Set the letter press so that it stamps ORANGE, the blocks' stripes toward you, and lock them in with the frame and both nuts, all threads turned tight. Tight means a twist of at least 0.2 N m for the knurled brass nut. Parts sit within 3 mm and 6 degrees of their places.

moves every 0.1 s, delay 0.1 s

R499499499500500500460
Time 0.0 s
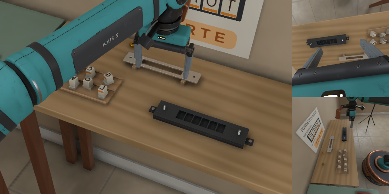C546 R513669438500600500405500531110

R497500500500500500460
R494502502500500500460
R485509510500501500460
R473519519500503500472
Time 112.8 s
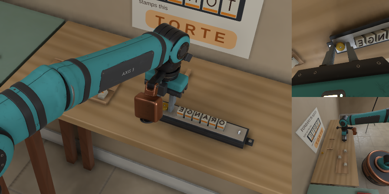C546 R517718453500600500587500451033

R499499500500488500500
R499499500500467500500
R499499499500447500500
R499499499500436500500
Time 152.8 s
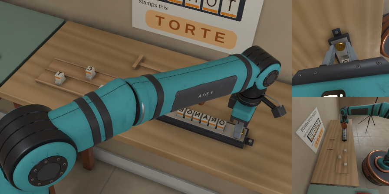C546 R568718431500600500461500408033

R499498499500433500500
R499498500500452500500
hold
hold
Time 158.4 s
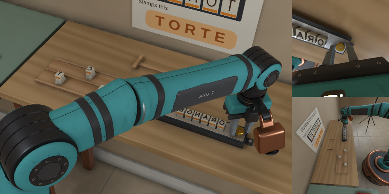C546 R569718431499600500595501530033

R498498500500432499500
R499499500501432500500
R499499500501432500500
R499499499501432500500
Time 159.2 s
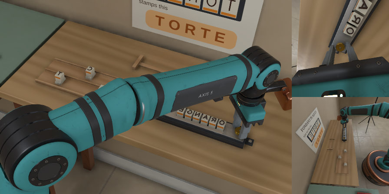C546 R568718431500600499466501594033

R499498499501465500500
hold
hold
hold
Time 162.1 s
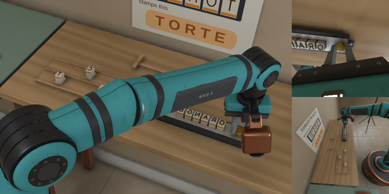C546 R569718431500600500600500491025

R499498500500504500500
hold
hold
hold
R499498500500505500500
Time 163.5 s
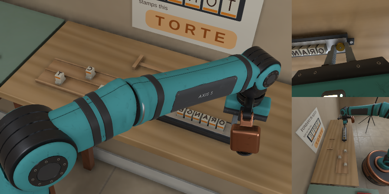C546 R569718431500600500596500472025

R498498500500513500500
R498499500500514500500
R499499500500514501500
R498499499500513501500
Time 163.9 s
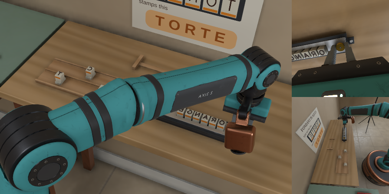C546 R569718431500600500592500460025

R498499499500509501500
hold
hold
hold
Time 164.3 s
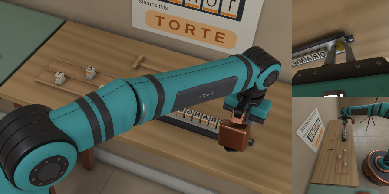C546 R569718431500600500586500450025

R499498500500500500510
R499498500500500500509
hold
R499499499
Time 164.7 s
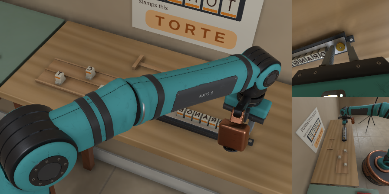C546 R569718431500600500586500450034

R499499499500497500500
R499499499500478500500
R499498499501456500500
R499498499501439500500
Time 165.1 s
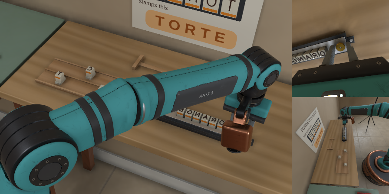C546 R569718431500600500592500461033

R498498499500433500500
R498499500500431499500
R498499500500431499500
R499499500501431499500
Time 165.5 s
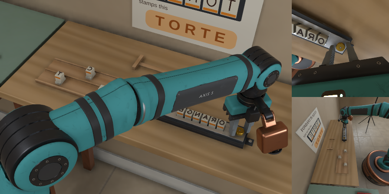C546 R568718431499600500593501537033

R499498499500431500500
R499498499500431500500
R499498499500431500500
R499498499501431500500
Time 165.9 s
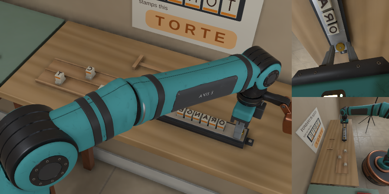C546 R569718431500600499537501593033

R499498499501431500500
R499498499501431500500
R499499500501431500500
R499499500501431500500
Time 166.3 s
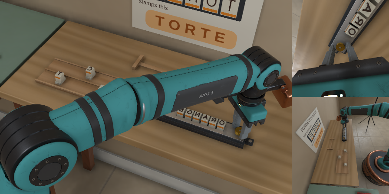C546 R569718431500600500457500590033

R499499500501431500500
R499498499500431500500
R499498499500435500500
R499498499500454500500
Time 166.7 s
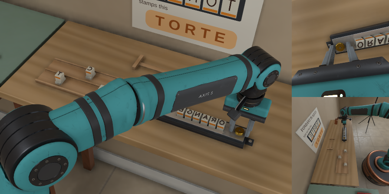C546 R569718431500600500405500531033

R499498499501476500500
hold
hold
hold
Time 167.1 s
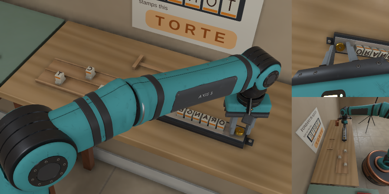C546 R569718431500600500400500501033

hold
R499499500500500500482
hold
hold
hold
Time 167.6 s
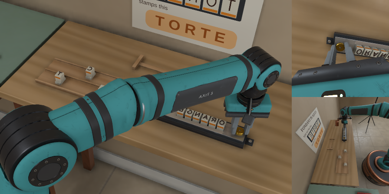C546 R569718431500600500400500501024

R499499500500502500500
R499499500500506500500
R499499500500510500500
R499499499500512500500
R498499499500513500500
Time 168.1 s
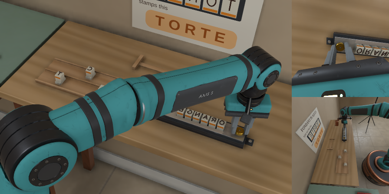C546 R569718431500600500400500507025

R498499499500513500500
R498499499500511500500
hold
hold
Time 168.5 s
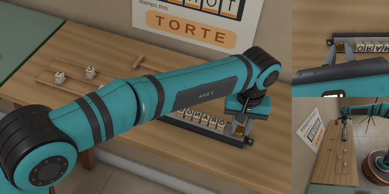C546 R569718431500600500402500520025

hold
hold
R499498500500506500500
R499498500500511500500
R499498500500514500500
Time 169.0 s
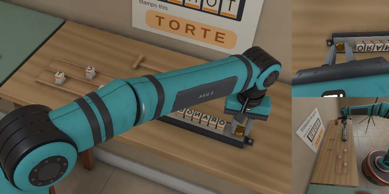C546 R569718431500600500403500523025

R498498499500514500500
R498498499500510500500
hold
hold
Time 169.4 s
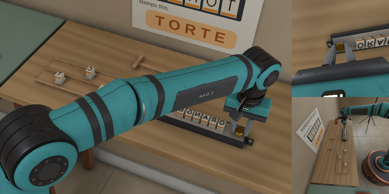C546 R569718431500600500407500537025

hold
R498498499500505500500
R499498499500510500500
R499499500500513500500
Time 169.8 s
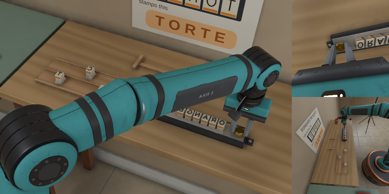C546 R569718431500600500408500540025

R499499500500514500500
R499499500500514500500
R498499499500515500500
R498499499500515500500
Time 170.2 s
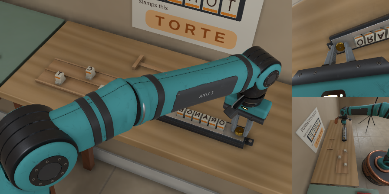C546 R569718431500600500415500553025

R498499499500515499500
hold
R499498500500506500500
hold
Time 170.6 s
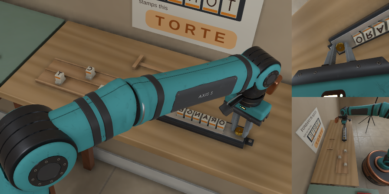C546 R569718431500600500425500566025

hold
hold
R499498500501504499500
R499498500501509499500
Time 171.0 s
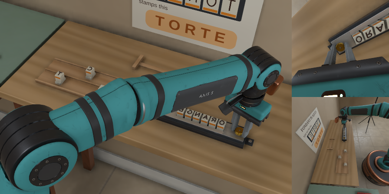C546 R569718431500600499426500567025

R499498500500512500500
R498498499500513500500
R498498499500513500500
R498499499500513500500
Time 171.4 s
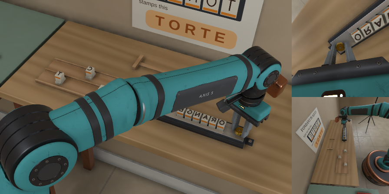C546 R569718431500600500435500576025

R499499500500509500500
R499499500
hold
hold
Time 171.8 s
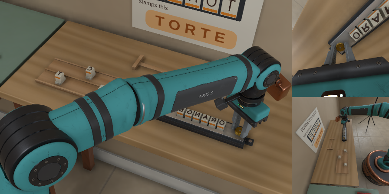C546 R569718431500600500443500582025

R499498500500511500500
R499498500500523500500
R499498500500531500500
R499498499500499500500
hold
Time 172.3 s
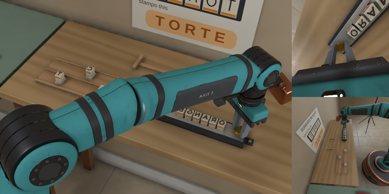C546 R569718431500600500460500592025

hold
hold
hold
R499498500500504500500
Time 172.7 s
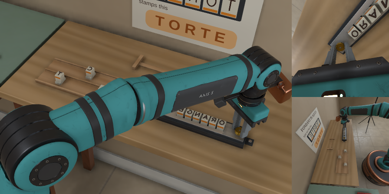C546 R569718431500600500452500587025

R499498500500510500500
R499498500500515500500
R498498499500516500500
R498498499500517500500
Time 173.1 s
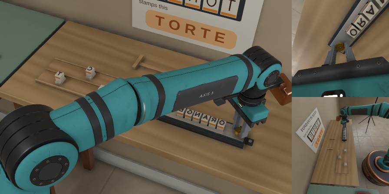C546 R569718431499600500461500592025

R498498499500516499500
hold
R499498500500506500500
hold
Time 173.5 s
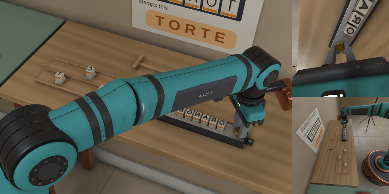C546 R569718431500600500476500597025

hold
hold
R499499500500506499500
R499499500500511499500
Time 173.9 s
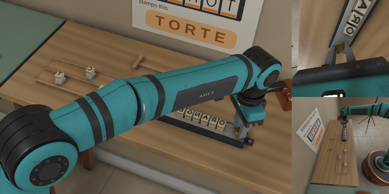C546 R569718431499600499477500597025

R499499500500515499500
R499498499500516500500
R499498499500516500500
R499498499501516500500
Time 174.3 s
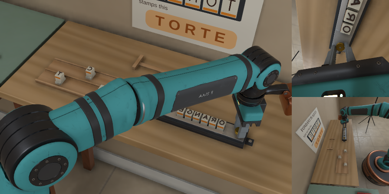C546 R569718431500600499493501600025

R499499500500511500500
hold
hold
hold
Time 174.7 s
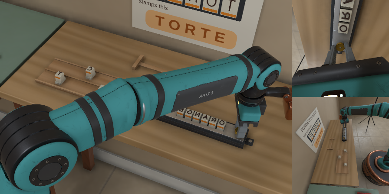C546 R569718431500600500505501600025

R499498500500506500500
R499498500500512500500
R499498499501516500500
R498498499501517500500
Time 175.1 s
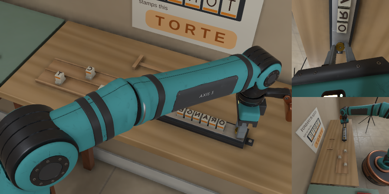C546 R569718431500600499512501599025

R498498500500513500500
hold
hold
hold
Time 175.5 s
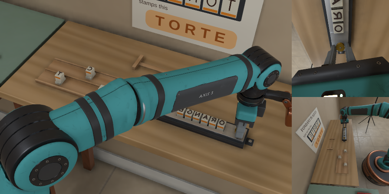C546 R569718431499600500525501597025

hold
R499498499500506499500
R499498499500511499500
R499498499500516500500
R499498500500516500500
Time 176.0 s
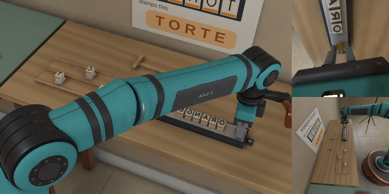C546 R569718431500600500533500595025

R499499499500512500500
hold
hold
hold
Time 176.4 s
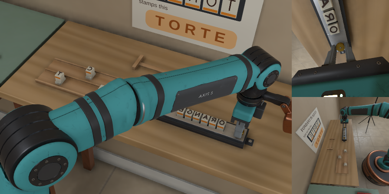C546 R569718431500600500544500590025

hold
R499499500500504500500
R499499500500509500500
R499499500500512500500
R499498499500512500500
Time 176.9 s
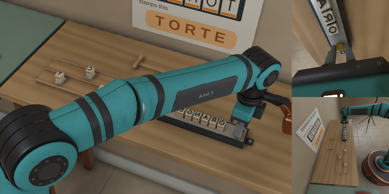C546 R569718431500600500550500587025

hold
R499498499500505500500
hold
hold
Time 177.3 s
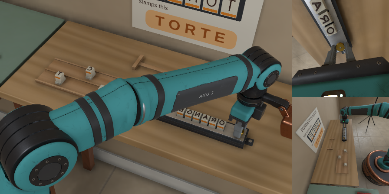C546 R569718431500600500557500582025

hold
R499498500500501500514
hold
hold
R499499499
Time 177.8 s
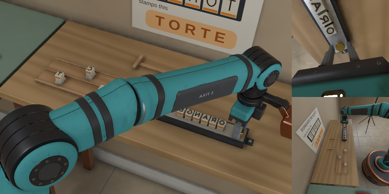C546 R569718431500600500557500582039

hold
R499496499
R499492499
R499482500
R498471499
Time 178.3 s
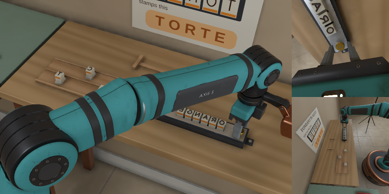C546 R569717431499600500558501582039

R498457500
R499449499
R499449499
R499456499
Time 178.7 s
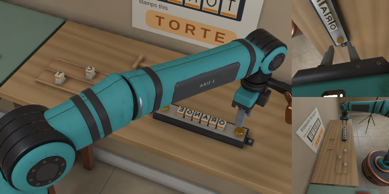C546 R569704431500600500558500582039

R499469500
R499481500
hold
R498495499
